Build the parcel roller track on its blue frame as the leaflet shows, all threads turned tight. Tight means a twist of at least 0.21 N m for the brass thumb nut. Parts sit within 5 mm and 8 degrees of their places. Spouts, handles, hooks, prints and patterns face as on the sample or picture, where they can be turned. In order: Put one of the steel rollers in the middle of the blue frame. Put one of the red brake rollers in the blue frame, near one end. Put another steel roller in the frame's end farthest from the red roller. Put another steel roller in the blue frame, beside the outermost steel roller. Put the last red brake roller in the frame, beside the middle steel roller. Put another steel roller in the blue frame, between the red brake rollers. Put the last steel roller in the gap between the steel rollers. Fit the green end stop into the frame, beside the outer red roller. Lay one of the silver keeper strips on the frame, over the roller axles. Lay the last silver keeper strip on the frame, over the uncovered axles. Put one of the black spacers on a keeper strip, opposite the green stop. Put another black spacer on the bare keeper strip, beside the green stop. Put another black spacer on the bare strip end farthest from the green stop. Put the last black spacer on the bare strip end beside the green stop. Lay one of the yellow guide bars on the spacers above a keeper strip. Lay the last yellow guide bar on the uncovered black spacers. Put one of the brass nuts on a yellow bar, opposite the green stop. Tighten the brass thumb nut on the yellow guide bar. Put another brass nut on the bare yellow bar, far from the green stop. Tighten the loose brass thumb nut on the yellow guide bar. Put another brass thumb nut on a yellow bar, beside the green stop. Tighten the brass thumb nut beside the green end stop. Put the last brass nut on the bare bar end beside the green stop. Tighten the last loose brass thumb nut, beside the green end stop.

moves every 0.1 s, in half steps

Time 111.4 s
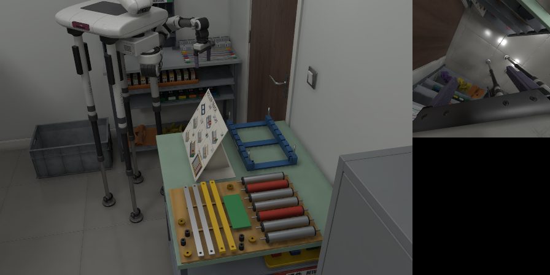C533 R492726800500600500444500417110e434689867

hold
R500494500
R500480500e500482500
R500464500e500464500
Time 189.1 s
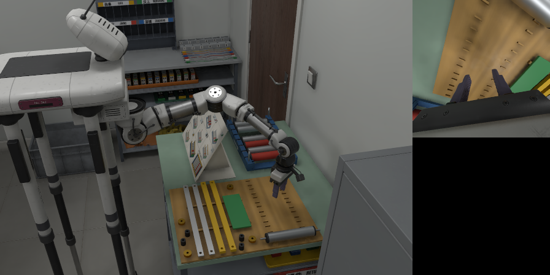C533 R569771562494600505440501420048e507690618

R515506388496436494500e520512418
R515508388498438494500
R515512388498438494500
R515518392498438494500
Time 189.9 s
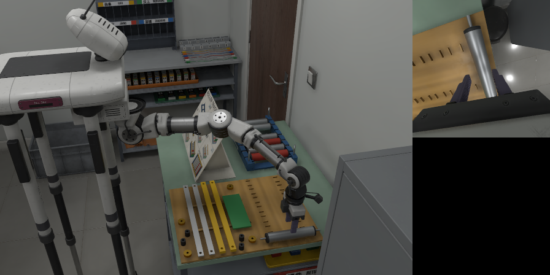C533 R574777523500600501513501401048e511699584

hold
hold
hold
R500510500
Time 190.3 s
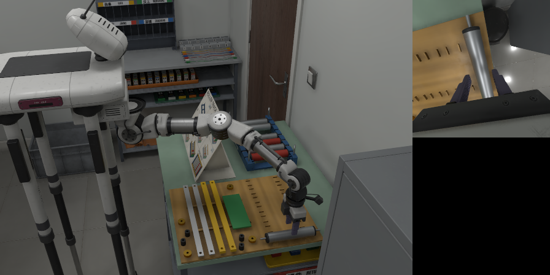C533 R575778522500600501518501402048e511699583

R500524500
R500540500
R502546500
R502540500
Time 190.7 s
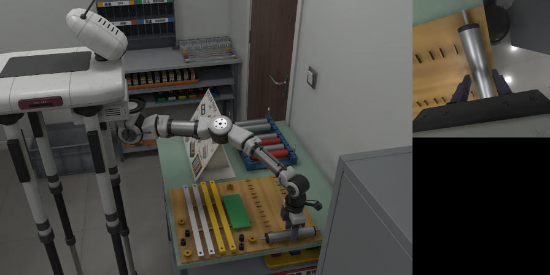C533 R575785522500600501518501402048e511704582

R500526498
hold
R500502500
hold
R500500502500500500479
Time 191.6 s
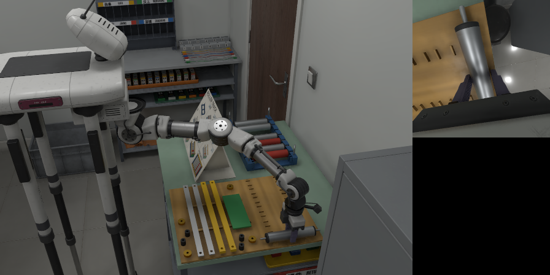C533 R575788522500600501518501402038e511706582

hold
hold
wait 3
R500488500
R500472500
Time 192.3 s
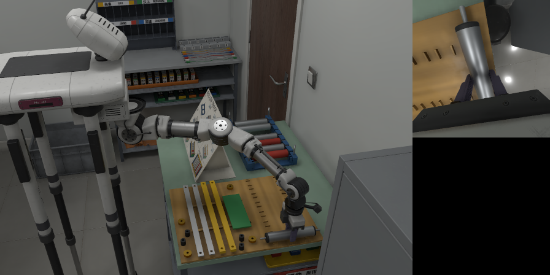C533 R575787522500600501517501402037e511705582

R502446506
R502426516e497452524
R501424542e497440546
R500434568e496444568
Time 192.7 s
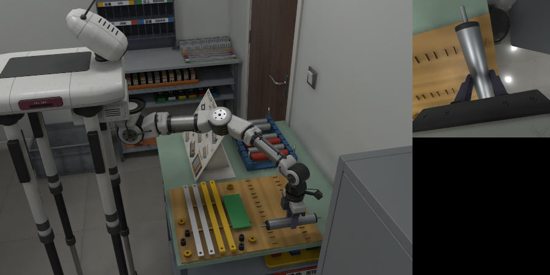C533 R575773527500600501518501402037e511697587

R502452592e494454586
R504466606e490462592
R503476612e488470590
R503480614500500500500e484474588
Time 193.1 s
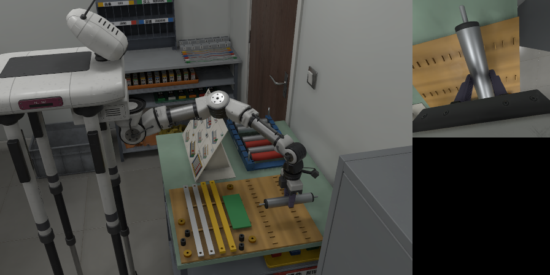C533 R576767549500600501518500402037e509688605

R503484614e480478584
R503486614e478482580
R503490614e476486573
R503492614e474490569
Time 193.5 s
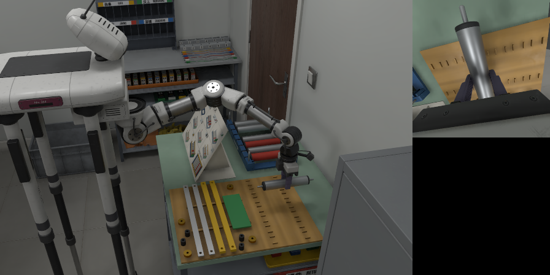C533 R576765570500600500518500402037e505684622

R501494614e472492565
R501494614e471494563
R499494614e471494559
R497494614e469496557
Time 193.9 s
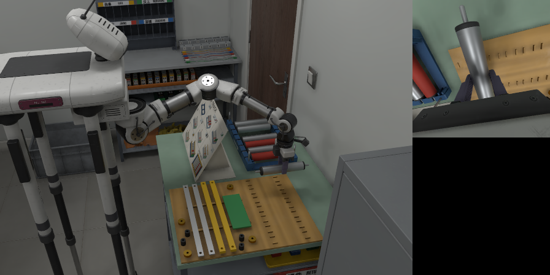C533 R577764594500600500518500402037e499683635

R495496614e469498553
R493496616e469500551
R491496614e467500549
R487498614500498500500e467502547
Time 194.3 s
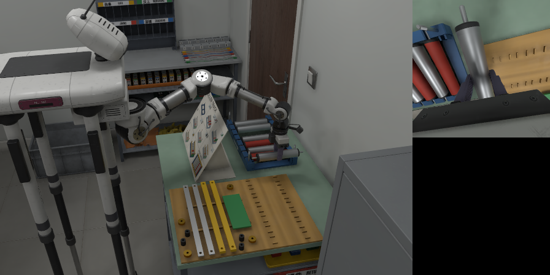C533 R575763620500600500518500402037e492683647

R485500614e467504545
R483500614e467506543
R481500612e467506539
R479500612e465508537
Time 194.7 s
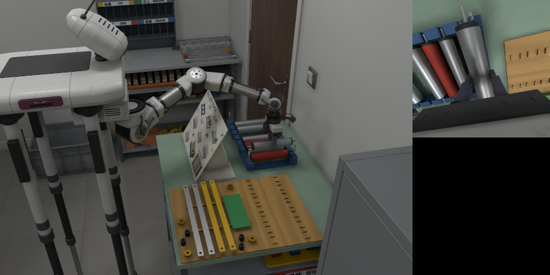C533 R572763641500600500518500402037e485684656

R479502612e469510533
R479502614e473512529
R477506614e475516527
R477506612e479518524
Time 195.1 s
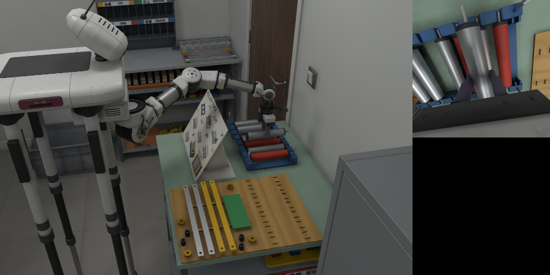C533 R567765667500600500518500402037e479687662

R479510612e486526520
R479512610e492530516
R480522606e500534510
R482528598
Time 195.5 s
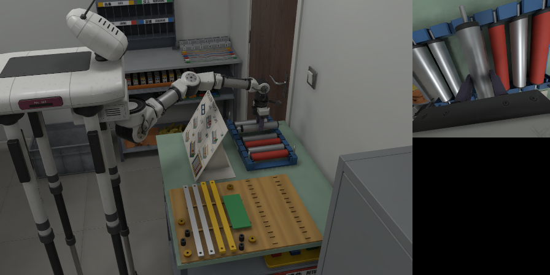C533 R563768690499600500518500402037e477693665

R486532572
R491526546
R498514520
hold
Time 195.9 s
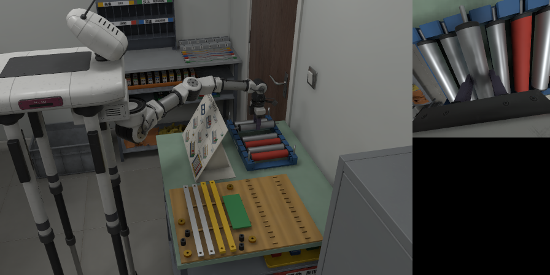C533 R562773698499600500518500402037e478700666

hold
hold
hold
Re504490496
Re510478490
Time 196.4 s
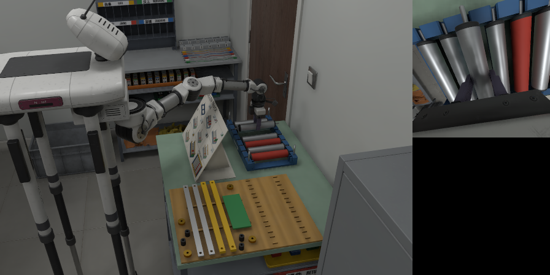C533 R562773698499600500518501402037e479699665

R500498500e512476488
Re512478488
Re508476486
hold
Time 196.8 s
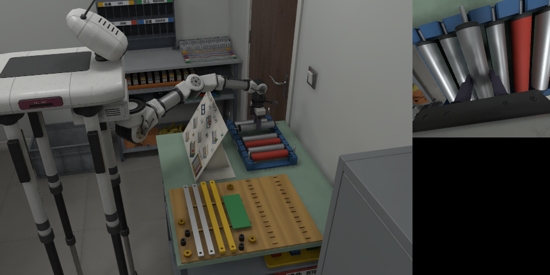C533 R562773698499600501518501402037e481695663

hold
hold
R500502500
R500514500
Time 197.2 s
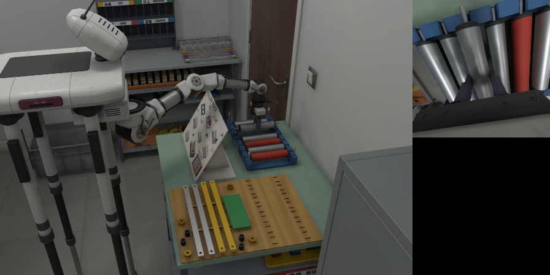C533 R562773698500600501518501402037e481694662

R500528500
R498542500e500534508
R500546500e498544510
R500536502e498534506
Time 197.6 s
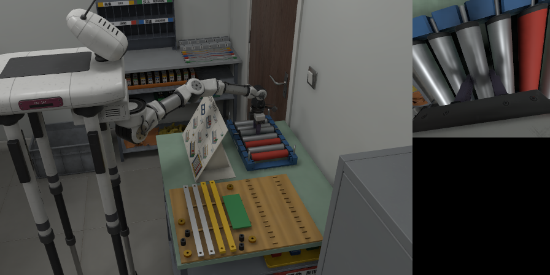C533 R562781698499600500518501402037e481701663

R500520502e498520504
R498508500
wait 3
R500500500500500500510
R500500500500500500506
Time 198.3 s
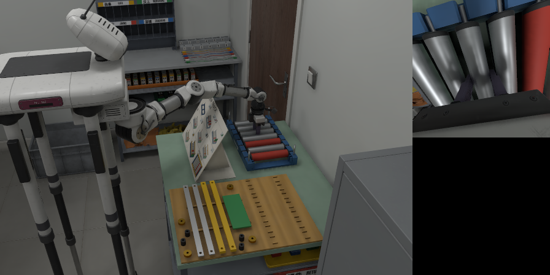C533 R562784698499600501518501402037e481703664

hold
hold
hold
hold
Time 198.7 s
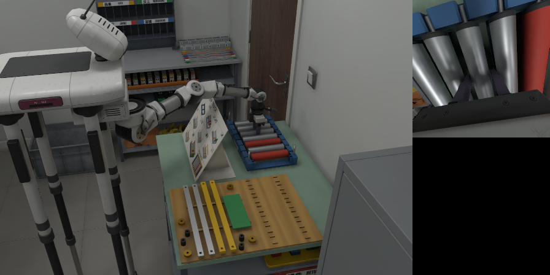C533 R562784698499600501518501402043e481703664

hold
hold
R500488500
R502474496
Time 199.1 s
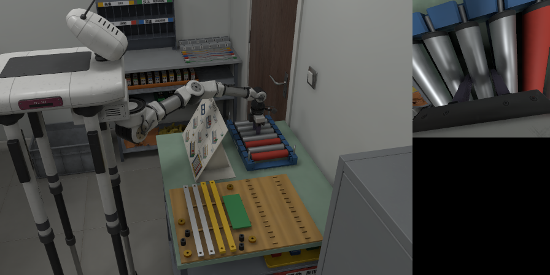C533 R562784698499600500518501402043e481703664

R502456484500506500500
R505452464500512500540
R508460430500520500500e490446502
R510476406500528500500
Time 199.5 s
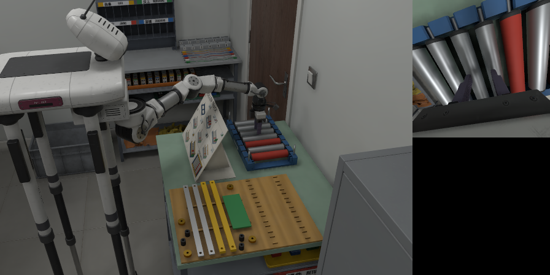C533 R563775691500600501511501401043e478695665

R509488392500534500500
R507494388500534500500e494464494
R501498386500534502500e498476494
R499496384500534500500e500488498
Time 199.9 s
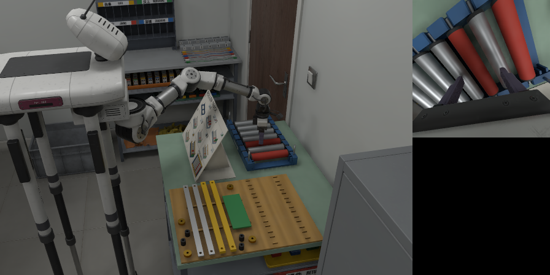C533 R564773668499600501486501401083e477687664

R495498386498534500500e500488496
R493498386498534500500e506486490
R489498386500536500500e512482484
R485500388500536500500e512480482
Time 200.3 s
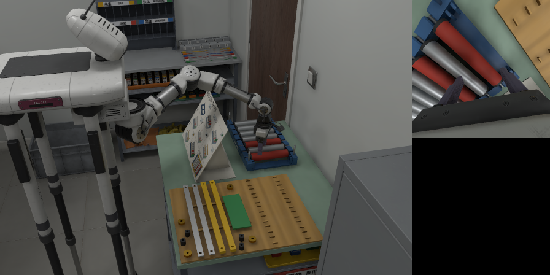C533 R562773644500600501462501407083e478684662

R481500388498534500500e514482480
R477500387498534502500e512500488
R475500389500534500500e514514492
R471502391500534500500e516510488
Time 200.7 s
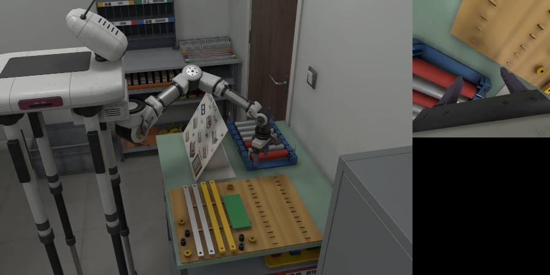C533 R557773621500600501441501420083e481683659

R467502391498534500500e520498480
R463500391498534500500e523492475
R460502393500534500500e525492471
R456504395500534500500e527496469
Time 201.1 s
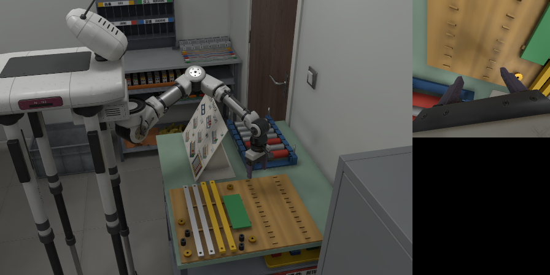C533 R551773601500600501425501434083e485682654

R452504397500534502500e527496467
R448504397500534502500e529498465
R446506401500534500500e529500463
R444508401498534500500e529500461
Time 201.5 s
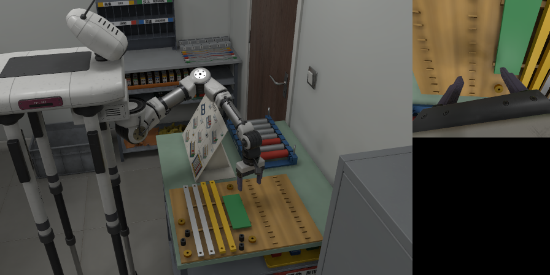C533 R539774577500600501410501457083e491681647

R442512405498534500500e531504455
R444516413500532500500e531508455
R454518433500526500500e525508465
R469516457500518502500
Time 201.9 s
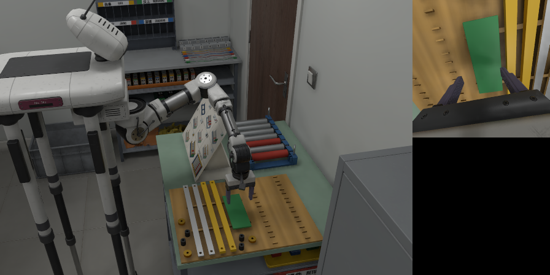C533 R529777561500600501403501477083e497683638

R484508480
hold
hold
hold
R500510500
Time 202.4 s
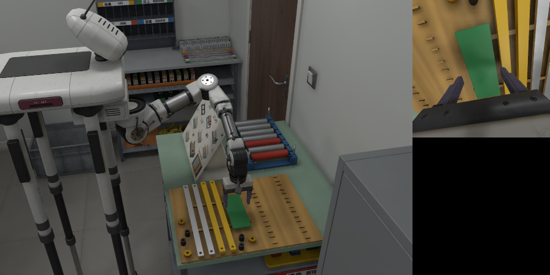C533 R526778557500600501402500482083e499683636

R500522500
R500534498
R502540498
R500534500
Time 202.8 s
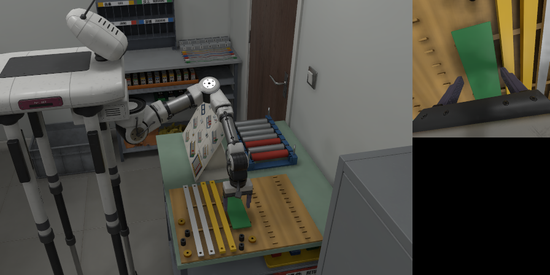C533 R526785557499600501402500482083e500688635

R500522500e504508496
R500510500e502500496
R500504500
hold
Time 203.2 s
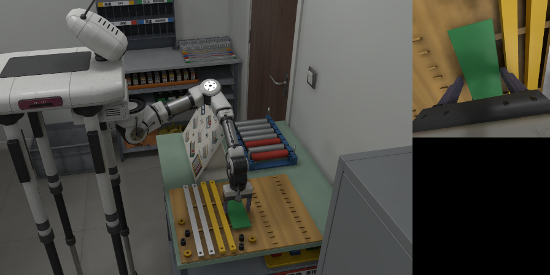C533 R526788557500600501402500482083e501689634

R500500500498502500481
hold
R500500500500500500500
hold
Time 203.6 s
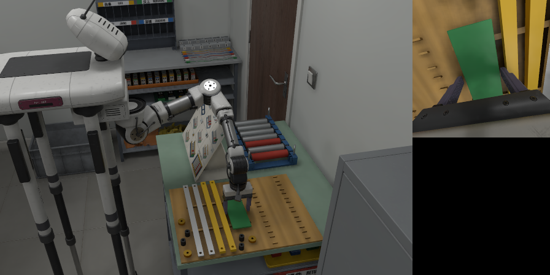C533 R526788557500600500402500482083e501689635

hold
hold
hold
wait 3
R500484500500498498500
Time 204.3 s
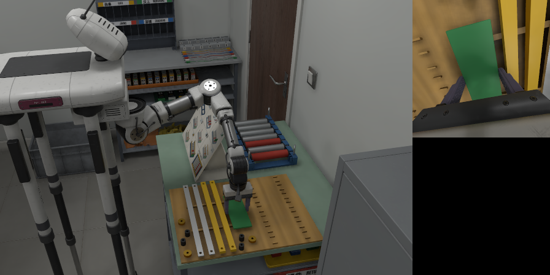C533 R526788557499600500402500482074e501689635

R500466502500494498500
R502436504500486500500e484460510
R504412510500476502500e477464521
R510398520500468500500e471478537
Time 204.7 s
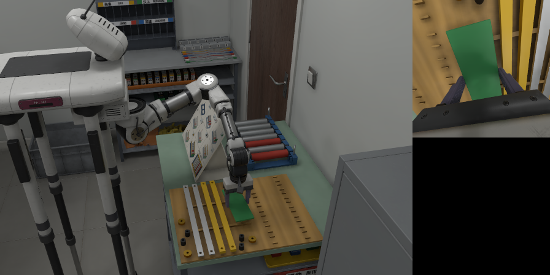C533 R527776558500600500404500473074e498683637

R515402534500462500500e469500551
R527418557500462502500e465498553
R536440575500462502500e461486549
R544466589500460500500e459484545
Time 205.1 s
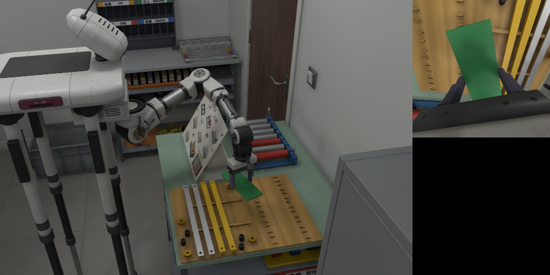C533 R532759568500600500415499448074e490681648

R548486597500460500500e461492543
R550496603500462500500e463500541
R550498603502462500500e467502535
R550500603502460500500e471504529
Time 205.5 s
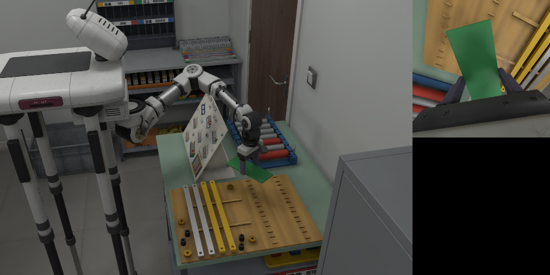C533 R542757589499600500432499426074e483680656

R550500603500460500500e475504525
R550500603500462500500e477506523
R550500601500462500500e484508518
R550500601500462500500e488510514
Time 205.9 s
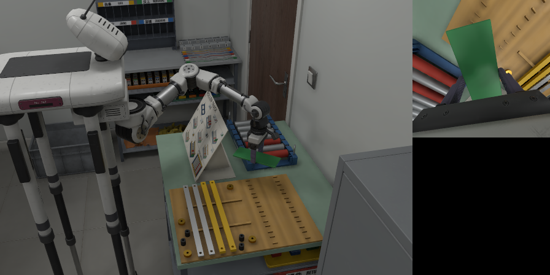C533 R552757610499600499456499410074e478682661

R550500603502462498500e494510510
R548500603502462498500e500512506
R548502601500460500500e504514502
R548506599500460500500e512522498
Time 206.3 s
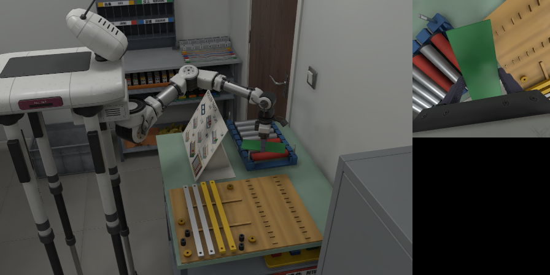C533 R562757632499600499482499402074e478685662

R546518593500462500500e516526494
R538544577502462500500e518534492
R529564557502464498500e520540494
R515566530502472498500e514538498
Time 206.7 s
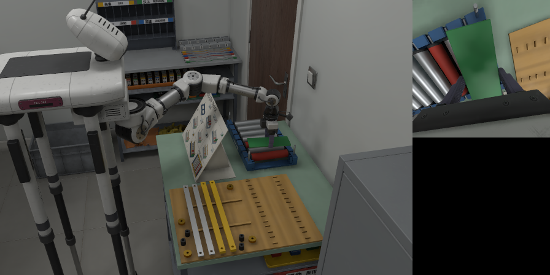C533 R570765648499600500510500400074e482692661

R508550514500482498500e508526500
R502526502500490500500
hold
R500500498
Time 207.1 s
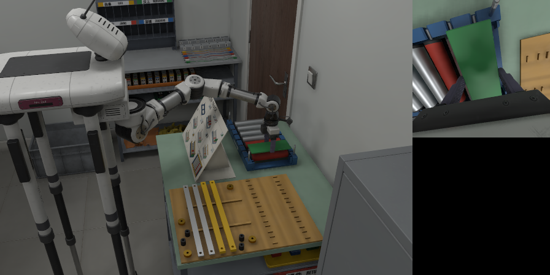C533 R571772650500600500519500402074e483695661

hold
R500500500
R500504500
R500512500
R500520500
